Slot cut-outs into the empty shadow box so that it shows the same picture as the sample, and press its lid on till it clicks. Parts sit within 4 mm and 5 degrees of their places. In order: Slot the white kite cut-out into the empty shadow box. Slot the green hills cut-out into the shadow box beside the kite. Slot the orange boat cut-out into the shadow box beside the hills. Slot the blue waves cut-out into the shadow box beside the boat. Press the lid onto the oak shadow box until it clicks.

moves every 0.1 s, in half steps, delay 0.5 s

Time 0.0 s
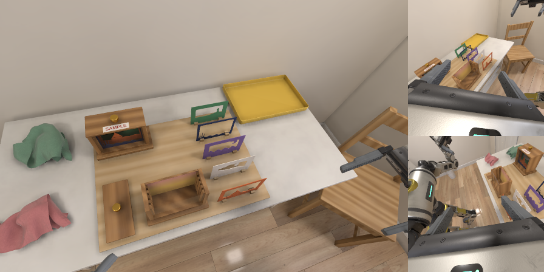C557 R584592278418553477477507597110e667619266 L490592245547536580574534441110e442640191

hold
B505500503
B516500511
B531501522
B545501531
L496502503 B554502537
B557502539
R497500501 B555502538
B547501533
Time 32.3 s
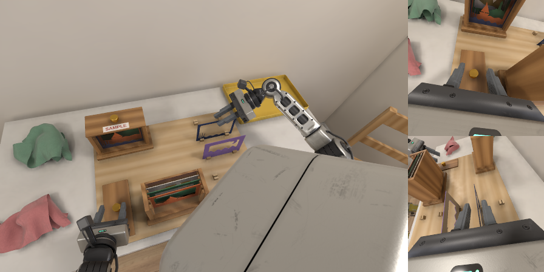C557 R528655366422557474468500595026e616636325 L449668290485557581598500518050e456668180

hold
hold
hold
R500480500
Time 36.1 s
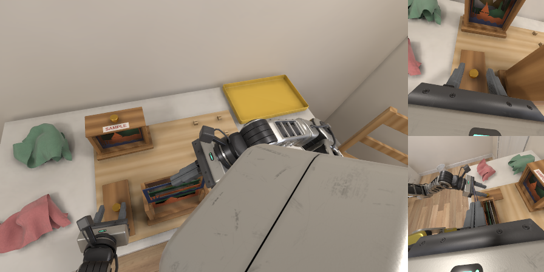C557 R495620293422557474468500595000e595623334 L449668290485557581598500518050e456667180

R500572500
R500584500
R500582500
R500568500
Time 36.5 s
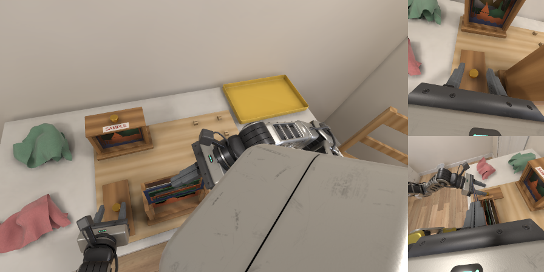C557 R495623293422557474468500595000e596625334 L449668290485557581598500518050e456667180

R500548500
R500530500500500500510
R500514500500500500507
hold
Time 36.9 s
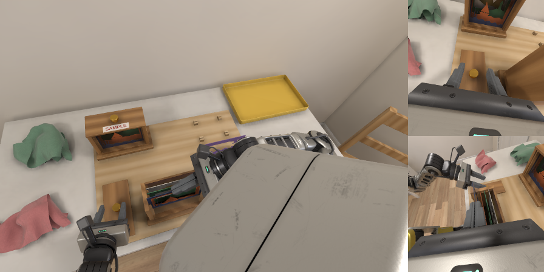C557 R495639293422557474468500595000e601633330 L449668290485557581598500518050e456667180

hold
hold
hold
hold
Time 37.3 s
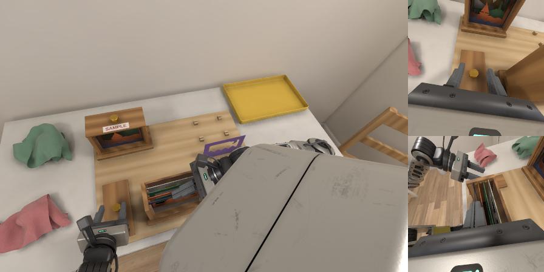C557 R495649293422556474468500595000e604639327 L449668290485557581598500518050e456667180

R500480500 L499520506
R504460502500500500504 L498542512
R522450514 L497550514
R544452528500500500508 L498544512500500500460
R565462540 L499526506500500500460
R576474549500500500507 L499510502500500500467
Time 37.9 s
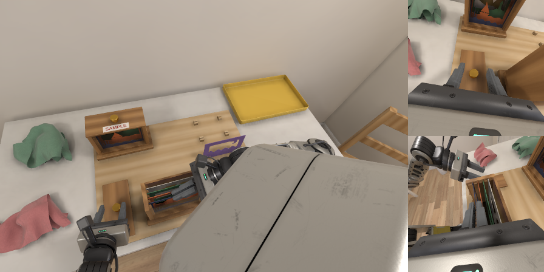C557 R495649293422557474468500595004e604639327 L449668290485557581598500518050e456667180

R581480551
R583480552500500500504
R580480553
R580480553
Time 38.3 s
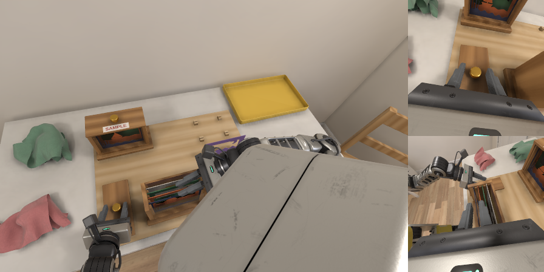C557 R500639296422557474468500595015e608634329 L449677293485557581598500518033e460669180

R576482549
R569482545
R552486534
R535492523
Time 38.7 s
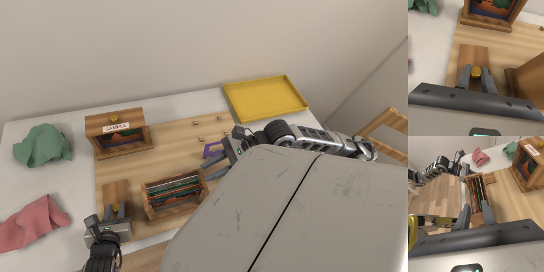C557 R517634307422557474469500595026e629625322 L449678293485556581598500518025e460669180

R517496511
hold
hold
hold
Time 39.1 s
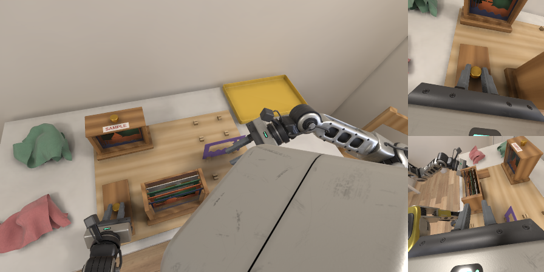C557 R533630318421556474469500595026e644615311 L449678293485556581598500518025e460669180

hold
R500502500
R499504502
hold
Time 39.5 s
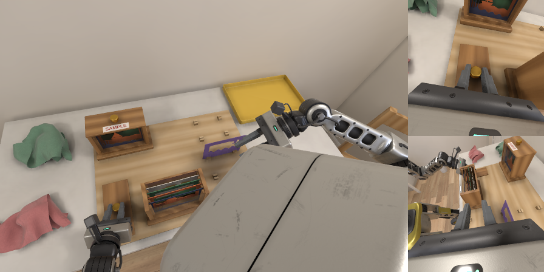C557 R538629321422556474469500595026e647612308 L449678293485556581598500518025e460669180

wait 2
L500486500
L500464500498502499500e474492511
L500434500500510500500
L501416498500520500500
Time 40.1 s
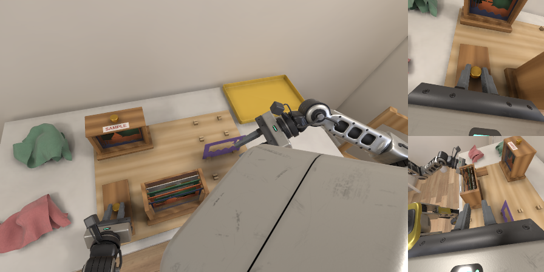C557 R538629321422557474469500595026e647612308 L449678293485556581598500518025e460669180

L501402498500526500500
L503398499500530500500
L509402500500532500500
L515412501503534499500
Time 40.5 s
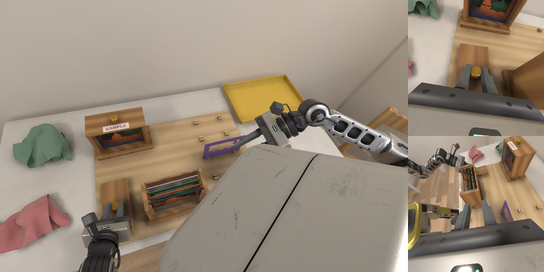C557 R538629321422557474469500595026e647612308 L449673293487557581599500516025e458669181

L525434504503534499500
L535456507500536500500
L543474509500538500500
L545484508501538498500
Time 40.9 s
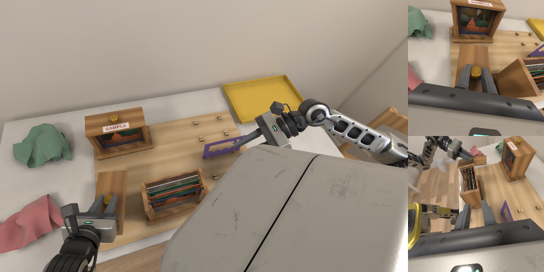C557 R538629321422557474469500595026e647612308 L449652293503558582600500497025e443659185

L550492508501536498500
L552496509500536500500
L550498508502536501500
L551498506501536498500
